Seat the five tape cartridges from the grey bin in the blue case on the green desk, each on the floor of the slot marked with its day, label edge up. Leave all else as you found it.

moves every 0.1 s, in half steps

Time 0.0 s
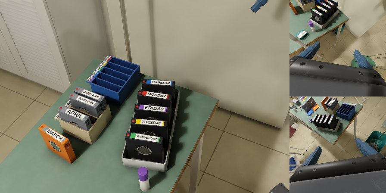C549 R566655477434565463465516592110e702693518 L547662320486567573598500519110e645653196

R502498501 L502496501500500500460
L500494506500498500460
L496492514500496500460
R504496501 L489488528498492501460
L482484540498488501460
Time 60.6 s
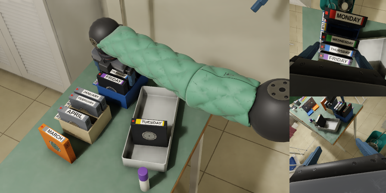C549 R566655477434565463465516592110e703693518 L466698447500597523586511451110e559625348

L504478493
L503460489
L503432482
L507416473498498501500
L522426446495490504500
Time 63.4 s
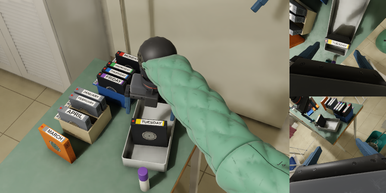C549 R566655477434565463465516592110e702694518 L494685395487599502598513485110e559609282

L501524502499500498500
L498538501
L496542501
L498540501
L498528501
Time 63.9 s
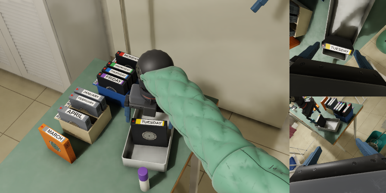C549 R566655477434565463465516592110e702694518 L492696395489599502598512485110e558614284

L500516500
L502504501
hold
L502496501501500502460
L502496501500500500460
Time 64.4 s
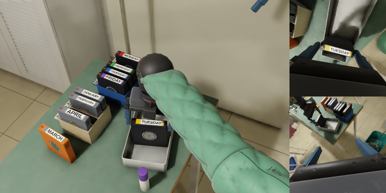C549 R566655477434565463465516592110e702694518 L492697395488599502598512485103e558615284

L502496501498500501460
L502498501498500501490
L502498501500500500490
L502496499500500500490
hold
hold
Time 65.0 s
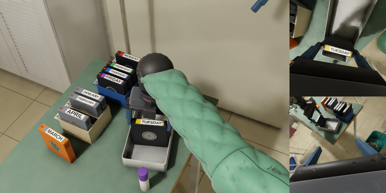C549 R566655477434565463465516592110e702694518 L492697395488599502598512485103e558615285

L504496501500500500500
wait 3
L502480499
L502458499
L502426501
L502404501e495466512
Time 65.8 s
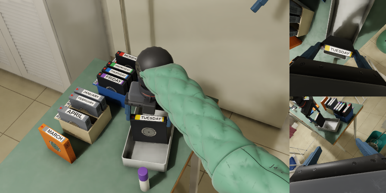C549 R566655477434565463465516592110e702694518 L492690395488599502598512485103e558612284

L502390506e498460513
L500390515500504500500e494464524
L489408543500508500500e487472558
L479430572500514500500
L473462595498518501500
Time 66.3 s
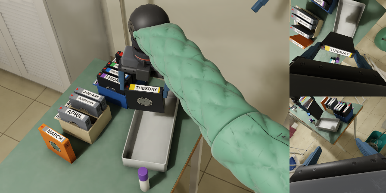C549 R566655477434565463465516592110e702694518 L490668401488599503598512481103e557602290

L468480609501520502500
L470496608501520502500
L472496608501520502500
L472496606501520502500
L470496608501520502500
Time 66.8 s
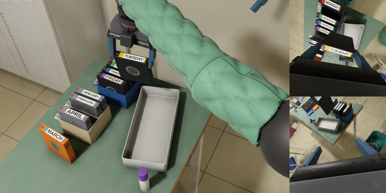C549 R566655477434565463465516592110e702694518 L481665431489599504592512463103e554603320

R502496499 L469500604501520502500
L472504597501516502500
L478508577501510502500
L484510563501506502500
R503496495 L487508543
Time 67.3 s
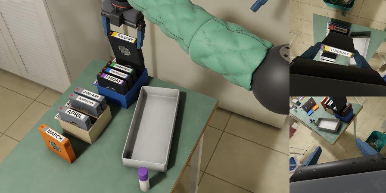C549 R566655477434565463465516592110e702693519 L474667455490599505587512451103e559606350

L493506527
L496502509
L500498500
hold
hold
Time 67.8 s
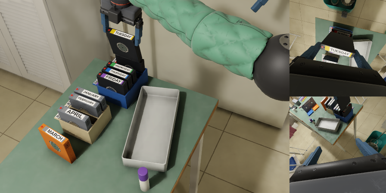C549 R566655477434565463465516592110e702694518 L473668459489599506586512451103e561607357

L503496497497500503500
L501496496489500505500
R501496498 L501498496482498509500
L501502496479496512500
L503516495484496511500
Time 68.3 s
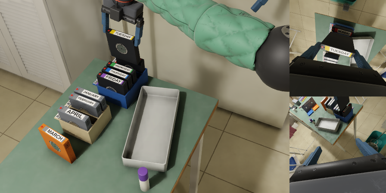C549 R566655477434565463465516592110e702693518 L473669459483598494586512451103e562606362

L503532495491498505500
L502544493496500501500
L503544495
L503536495
L505526496
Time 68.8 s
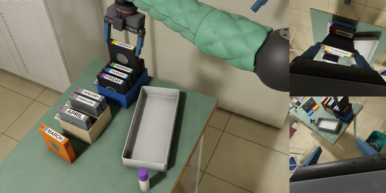C549 R566655477434565463465516592110e702693518 L472680459481598490586511451103e564611365

L505520496
L503516497
L503508497
hold
hold
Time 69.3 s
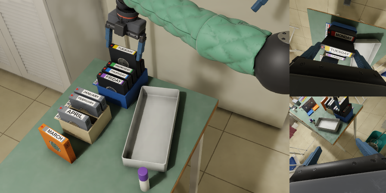C549 R566655477434565463465516592110e702693519 L473684459481598490586512451103e564613366

L503510495
L503526495
L505544495
L505550495
L505544495
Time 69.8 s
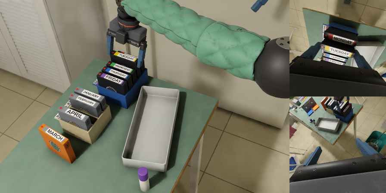C549 R566655477434565463465516592110e702693519 L473693459481598490586512451103e565618367

L505528495
L505512495
L503502495501500502510
hold
hold
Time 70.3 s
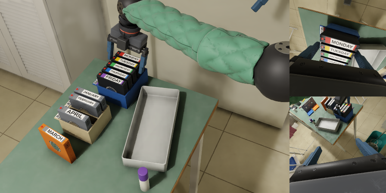C549 R566655477433565463465516592110e702693518 L473698459481598490586512451110e565620367

hold
hold
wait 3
L503496495
L502496491
hold
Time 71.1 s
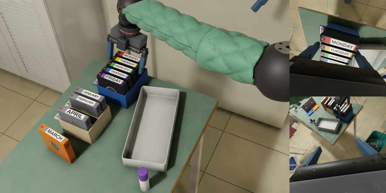C549 R566655477434565463465516592110e702693518 L472698458481598490586512451110e565620367

hold
hold
L506482498
L510464499
L513438502
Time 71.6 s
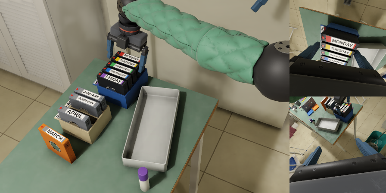C549 R566655477434565463465516592110e702693518 L473695459481598490586512451110e564618366

L519420501
L533412493
L548416478
L563434457
L573456442e480472416
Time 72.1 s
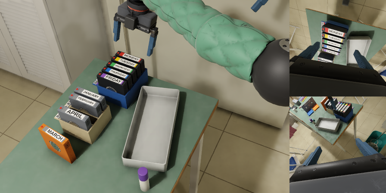C549 R566655477433565463465516592110e702693518 L483675455480597490586513451110e559606351

L577472434e483478418
L575476435
L567482444
L556486455
L541488468
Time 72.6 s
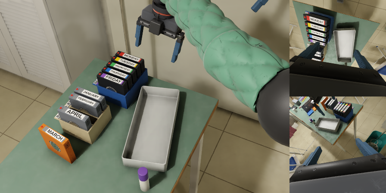C549 R566655477434565463465516592110e702694519 L500670440480597491586513451110e555599327

R502498499 L529492477
L517496485
hold
hold
hold
hold
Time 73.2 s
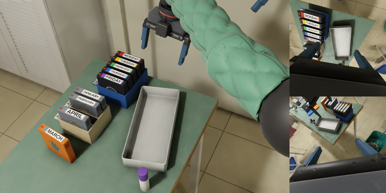C549 R566655477434565463465516592110e702694519 L503669437481598490586512451110e555598322

R501496498
L502496501
hold
hold
L504498499
hold
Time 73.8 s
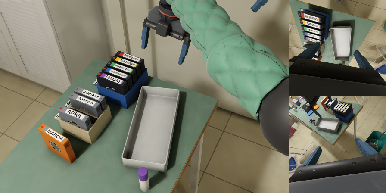C549 R566655477434565463465516592110e702694518 L504669438481598490586512451110e555598323

hold
hold
hold
hold
hold
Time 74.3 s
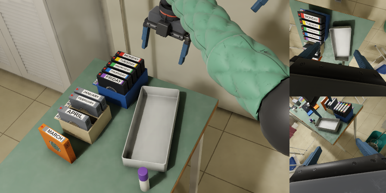C549 R566655477434565463465516592110e702694518 L504669438481598490586512451110e555598323

hold
hold
hold
hold
hold
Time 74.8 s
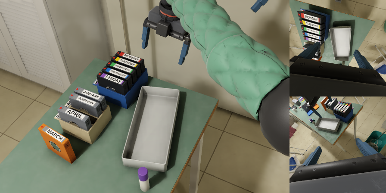C549 R566655477434565463465516592110e702694518 L504669438481598490586512451110e555598323

done
